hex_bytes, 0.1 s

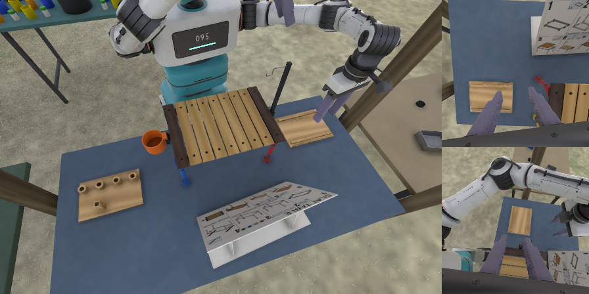R 183 301 590, 46 88 14, 30 0 -95, 36. L 360 530 440, 0 100 0, -89 0 -46, 56. Base. Camera 854, 2 86 50, 100 -3 0

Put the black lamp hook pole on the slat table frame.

done
